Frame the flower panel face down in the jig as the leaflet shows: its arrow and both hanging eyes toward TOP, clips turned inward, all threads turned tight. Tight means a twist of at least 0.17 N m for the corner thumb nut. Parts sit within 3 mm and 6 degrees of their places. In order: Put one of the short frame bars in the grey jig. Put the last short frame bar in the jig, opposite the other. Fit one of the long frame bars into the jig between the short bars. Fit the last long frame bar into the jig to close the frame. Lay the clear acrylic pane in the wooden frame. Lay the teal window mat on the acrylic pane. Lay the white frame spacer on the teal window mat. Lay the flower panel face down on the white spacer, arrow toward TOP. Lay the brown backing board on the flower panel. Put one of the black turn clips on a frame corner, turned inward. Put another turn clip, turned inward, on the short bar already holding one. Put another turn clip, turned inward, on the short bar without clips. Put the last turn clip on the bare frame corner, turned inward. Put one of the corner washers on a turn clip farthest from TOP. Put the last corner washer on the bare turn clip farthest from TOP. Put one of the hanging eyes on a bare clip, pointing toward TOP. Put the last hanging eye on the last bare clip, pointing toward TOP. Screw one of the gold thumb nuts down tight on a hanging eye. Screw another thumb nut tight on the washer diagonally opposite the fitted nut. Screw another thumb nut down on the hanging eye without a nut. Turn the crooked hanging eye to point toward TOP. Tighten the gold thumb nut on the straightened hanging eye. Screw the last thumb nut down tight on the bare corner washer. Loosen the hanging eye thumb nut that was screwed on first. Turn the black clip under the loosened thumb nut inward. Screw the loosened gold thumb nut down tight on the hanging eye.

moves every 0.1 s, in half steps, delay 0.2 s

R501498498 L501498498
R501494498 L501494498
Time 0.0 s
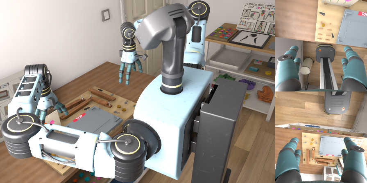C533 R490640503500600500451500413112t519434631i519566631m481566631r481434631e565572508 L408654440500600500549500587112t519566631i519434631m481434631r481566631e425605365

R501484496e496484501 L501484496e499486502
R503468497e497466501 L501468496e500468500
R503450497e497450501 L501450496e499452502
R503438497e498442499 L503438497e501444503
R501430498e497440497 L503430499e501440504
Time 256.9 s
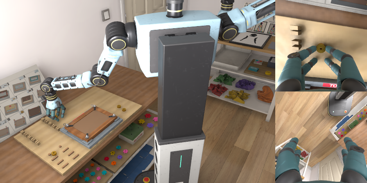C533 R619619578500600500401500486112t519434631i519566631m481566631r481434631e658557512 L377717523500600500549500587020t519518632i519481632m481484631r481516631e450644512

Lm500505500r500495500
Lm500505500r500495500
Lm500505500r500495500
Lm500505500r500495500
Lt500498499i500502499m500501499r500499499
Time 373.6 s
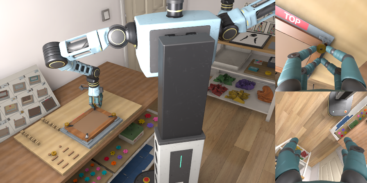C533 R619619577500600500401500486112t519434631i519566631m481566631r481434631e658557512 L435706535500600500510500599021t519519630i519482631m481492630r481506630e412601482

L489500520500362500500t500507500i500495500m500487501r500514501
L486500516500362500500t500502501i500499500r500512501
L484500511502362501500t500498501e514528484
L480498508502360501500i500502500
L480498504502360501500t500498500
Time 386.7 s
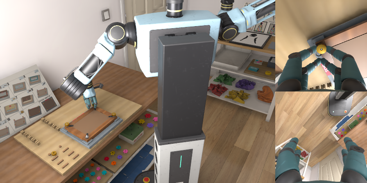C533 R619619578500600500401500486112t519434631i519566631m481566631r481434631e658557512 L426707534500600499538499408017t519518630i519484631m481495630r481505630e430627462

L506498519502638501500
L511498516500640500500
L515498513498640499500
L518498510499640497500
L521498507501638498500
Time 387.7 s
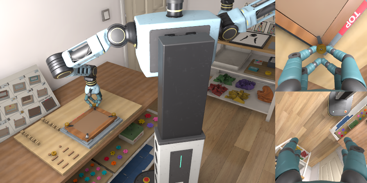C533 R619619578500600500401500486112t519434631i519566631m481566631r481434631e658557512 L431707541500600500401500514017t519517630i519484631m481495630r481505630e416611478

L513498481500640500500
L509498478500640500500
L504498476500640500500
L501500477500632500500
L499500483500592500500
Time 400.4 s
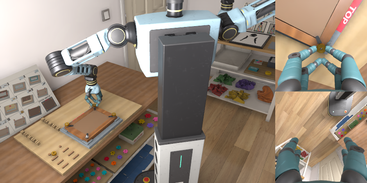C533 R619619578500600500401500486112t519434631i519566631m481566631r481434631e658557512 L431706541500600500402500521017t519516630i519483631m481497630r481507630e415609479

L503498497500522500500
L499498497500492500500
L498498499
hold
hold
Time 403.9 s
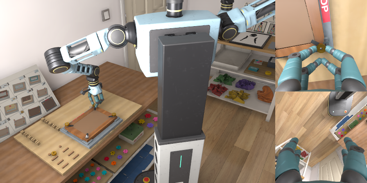C533 R619619578500600500401500486112t519434631i519566631m481566631r481434631e658557512 L434706539500600500434500575017t520517630i519483631m481497630r481507630e414606480

Lt499487495i502522490m500519489r500480489
Lt500495499i501508498m500507497r500493497
Lt500501500i500499500m500499500r500501500
L501498498t500503500i500497500m500497500r500503500
Lt500505500i500495500m500495500r500505500
Lt499508500i500492499m500484500r500513500
Li500495499m500484500
Lt499501500i500499499m500488500r500510500
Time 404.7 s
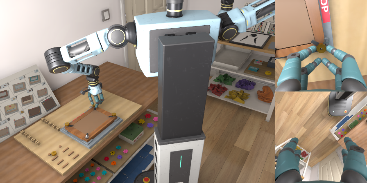C533 R619619577500600500401500486112t519434631i519566631m481566631r481434631e658557512 L434706539500600500434500575024t520521631i519480631m481493630r481510630e414606480

Lt499497500i500501500m500494500
hold
hold
hold
Lt500496500i500504500m500504500r500496500
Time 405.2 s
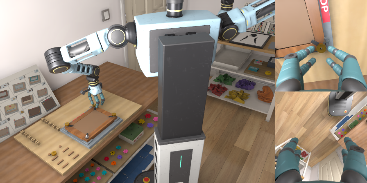C533 R619619578500600500401500486112t519434631i519566631m481566631r481434631e658557512 L434706539500600500434500575030t518523631i519476631m481478631r481523631e414606480

hold
Lt500496500i500504500m500504500
Lt500496500i500504500m500504500r500496500
Lt500501500i500504500m500504500
Li500499500m500504500r500496500
Li500499500m500504500r500496500
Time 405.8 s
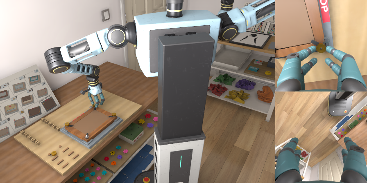C533 R619619578500600500401500486112t519434631i519566631m481566631r481434631e658557512 L434706539500600500434500575022t518519631i519481631m481483631r481518631e414606480

Lm500504500
Lm500504500r500496500
Lm500504500
Lm500504500r500496500
Lm500504500r500496500
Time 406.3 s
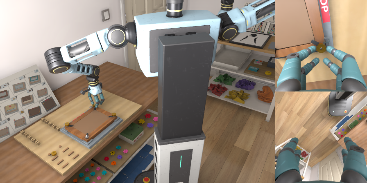C533 R619619578500600500401500486112t519434631i519566631m481566631r481434631e658557512 L434706539500600500434500575024t518521631i519480631m481488631r481513631e414606480

Lm500504500
Lm500504500r500496500
Lm500504500r500496500
Lm500499500
Lt500496499i500507498m500506497r500495498
Lt500486495i500521492m500520489r500481490
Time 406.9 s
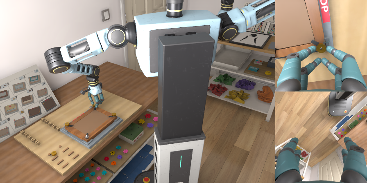C533 R619619578500600500401500486112t519434631i519566631m481566631r481434631e658557512 L434706539500600500434500575024t518521631i519480631m481494631r481508631e414606480

Lt500498500i500501500m500503500r500497500
Lt500493498i500512496m500512494r500487494
Lt500483493i500526487m500525484r500474484
Lt500477488i500535479m500533474r500466474
Lt500477489m500533475r500467475
L501498498r500467475
Li500535480
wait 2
L499498497502496501500
L498498499502484501500
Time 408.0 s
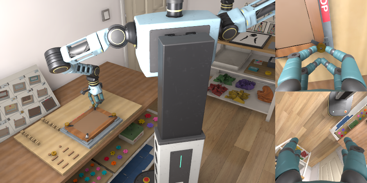C533 R619619578500600500401500486112t519434631i519566631m481566631r481434631e658557512 L434706539500600500434500575017t518517630i519484630m481496630r481505630e414607480

L496498501499472502500
L495498503499460502500
L495498503500454500500
L495498503500452500500
L495498503500450500500t501483493i500527486m500526483r500473482
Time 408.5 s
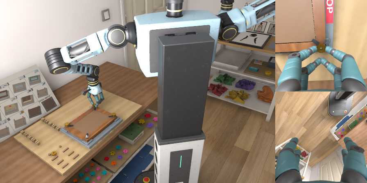C533 R619619578500600500401500486112t519434631i519566631m481566631r481434631e658557512 L434706540500600500422500563017t518517630i519484630m481496630r481505630e414607480

L493498502500450500500i500528485m500527482r500472482
L491498501500444500500t501480492i500531483m500530479r500469479
L489498501500432500500t501478489i500534479m500533475r500467475e506512489
L487498500499422502500
L485498499499416502500
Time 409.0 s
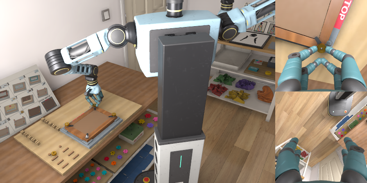C533 R619619578500600500401500486112t519434631i519566631m481566631r481434631e658557512 L432706540500600500404500528017t518517630i519484630m481495630r481505630e414608479

L486498497500414500500t501478490
L487498496502414501500
L487498494502414501500
L490498492499412502500
L491498489500412500500t501481492i499530483m500529480r500470479
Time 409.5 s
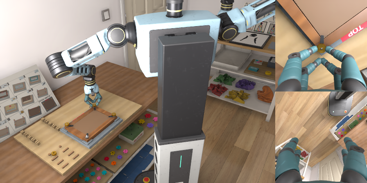C533 R619619578500600500401500486112t519434631i519566631m481566631r481434631e658557512 L429706540500600500406500466016t518517630i519484630m481496630r481505630e416610477

L491498489500414500500t501487495i499522490m500522487r500478487e511514478
L492498487500414500500t500486495i499523489r500477486e515518475
L494498485500414500500t500484493i499526486m500526483r500474483
L497500484500416500500t500481492i499530484m500529480r500471480
L497498484500416500500t501479491i499533481m500532477r500468477
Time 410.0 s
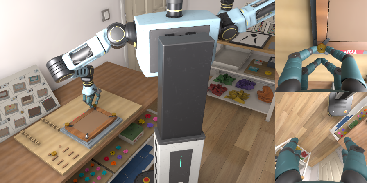C533 R619619578500600500401500486112t519434631i519566631m481566631r481434631e658557512 L426706539500600500446500416017t518517630i519484630m481495630r481505630e418613473

L499498485500416500500t501478490i499534479m500533475r500467475
L501498484500414500500
L503498484500414500500
L505498485500422500500
L506498489500448500500
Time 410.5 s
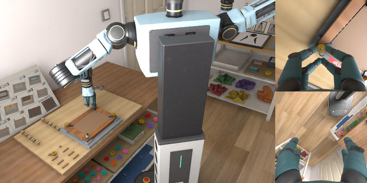C533 R619619578500600500401500486112t519434631i519566631m481566631r481434631e658557512 L426706535500600500508500400016t519517630i519484630m481496630r481505630e422617467

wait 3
Lt500480491i500532482m500530478r500469478
Lt500491497i500515494m500515492r500485492
Lt500501500i500499500m500499500r500501500
Lt500503500i500497500m500497500r500503500
L503500499500500500500t500504500i500496500m500496500r500504500
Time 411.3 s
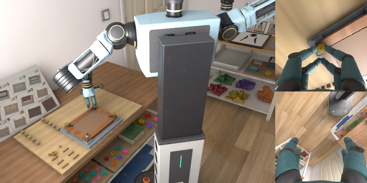C533 R619619578500600500401500486112t519434631i519566631m481566631r481434631e658557512 L426706534500600500537500407017t519517630i519483631m481495630r481506631e426621463

Lt500508500i500493500m500485500r500514500
Lt500506501i500493500m500485500r500514500
Lt500501501i500498500r500512500
Lm500494500
hold
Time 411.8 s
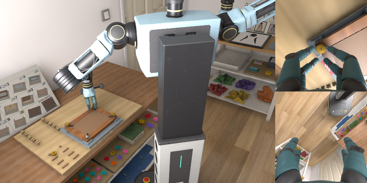C533 R619619578500600500401500486112t519434631i519566631m481566631r481434631e658557512 L426706534500600500537500407032t519525630i519476631m481483631r481517631e426621464

hold
L501490498
L501482498
L501466498
L501456498
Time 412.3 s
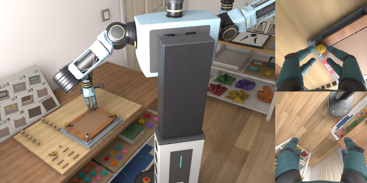C533 R619619578500600500401500486112t519434631i519566631m481566631r481434631e658557512 L426705534500600500537500407030t519523631i519476631m481478631r481523631e426621464

L501454498
L500464500
L501478498
hold
hold
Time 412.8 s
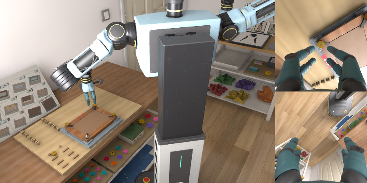C533 R619619577500600500401500486112t519434631i519566631m481566631r481434631e658557512 L426697534500600500537500407030t519523631i519476631m481477631r481523631e424617461

hold
hold
hold
L498500499
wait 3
L501500498m500499500
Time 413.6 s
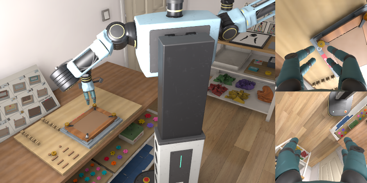C533 R619619578500600500401500486112t519434631i519566631m481566631r481434631e658557512 L426696534500600500537500407030t519523631i519476631m481477631r481523631e424617462

Lt500506502i500494502m500493502r500506502
Lt500520504i500480504m500479504r500520504
Lt500531502i500466502m500466502r500534502
Lt500535498i500464498m500464498r500536498
Lt500525496m500474496r500526496
Li500486497m500486497
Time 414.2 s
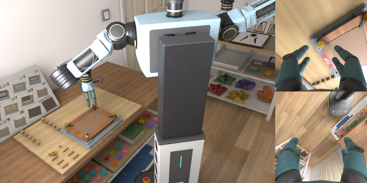C533 R619619578500600500401500486112t519434631i519566631m481566631r481434631e658557512 L426697534500600500537500407077t519547635i519454635m481454635r481546635e424617462

hold
hold
L494508498500508500500t500494500i500506500m500506500r500494500
L487518500500516500500t500487500i500512500m500512500r500488500
L478532501500526500500t500488500i500511500m500511500r500488500
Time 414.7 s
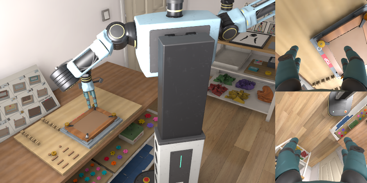C533 R619619578500600500401500486112t519434631i519566631m481566631r481434631e658557512 L426697534500600500536500407112t519566631i519434631m481434631r481565631e424617462

L474542502500534500500t500489500i500510500m500511500r500489500
L472542501500534500500t500488498i500511500m500511500r500489500
L477534501500530500500t500488494i500511499m500511498r500489495
L485520499t500486487i500510494m500510493r500489490
Lt500484483i500511487m500513486r500483483
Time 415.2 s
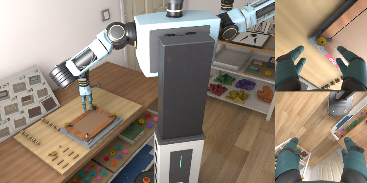C533 R619619578500600500401500486112t519434631i519566631m481566631r481434631e658557512 L421704535501600499516499401079t519546630i519451632m481451632r481548631e422617465

L499500497501502503500t500487486i500516482m500515483r500485484
Lt500491491i500514485m500513486r500489488
Lt500492495i500510489m500509490r500492492
Lt500491497i500508493m500508493r500492495
Lt500492498i500508496m500508496r500491497
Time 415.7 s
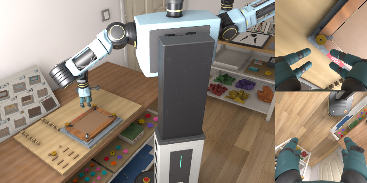C533 R619619577500600500401500486112t519434631i519566631m481566631r481434631e658557512 L420706535500600500510500401036t519525610i519472613m481472613r481526612e422617466

Lt500495500i500509498m500509498r500492499
Lt500497499i500503498m500503498r500495498
Lt500499500i500502500m500502500r500498500
Lt500497499i500504498m500504498r500496498
Lt500500501i500502501m500502501r500499501
Lt500498499i500504498m500503498r500497498
Lt500502501i500501501m500501501r500501501
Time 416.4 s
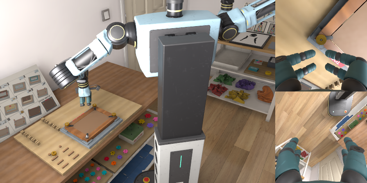C533 R619619578500600500401500486112t519434631i519566631m481566631r481434631e658557512 L420706535500600500510500401016t519515609i519483608m481483608r481515608e422617466

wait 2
L501504498
L501510498
L500520500
L500526500
L500526500
L501522498501500498500
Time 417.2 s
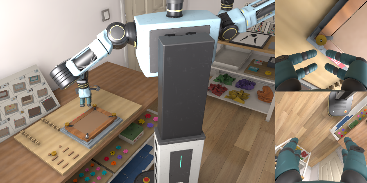C533 R619619578500600500401500486112t519434631i519566631m481566631r481434631e658557512 L420708535500600500510500401017t519517609i519483609m481484609r481516609e422618467

L501516496
L501510498
L501504498
hold
hold
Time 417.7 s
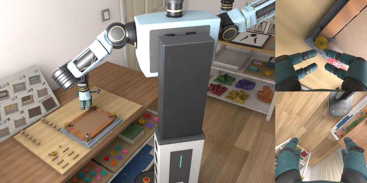C533 R619619578500600500401500486112t519434631i519566631m481566631r481434631e658557512 L420712535500600500510500401017t519517609i519483609m481484609r481516609e424621468

Lt500495500i500505500m500505500r500495500
hold
Lt500495500i500505500m500505500r500495500
Lt500495500i500505500m500505500r500495500
Lt500495500i500505500m500505500r500495500
Lt500500499i500500499m500505500r500495500
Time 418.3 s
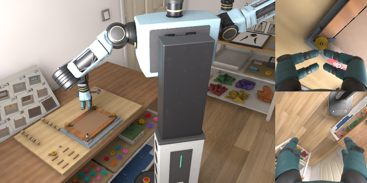C533 R619619578500600500401500486112t519434631i519566631m481566631r481434631e658557512 L420713535500600500510500401008t519512609i519488609m481488609r481512609e424621468

Lt500500499i500500499m500505500r500495500
Lt500497498i500504497m500501499r500499499
Lt500495498i500506497m500502497r500498497
hold
hold
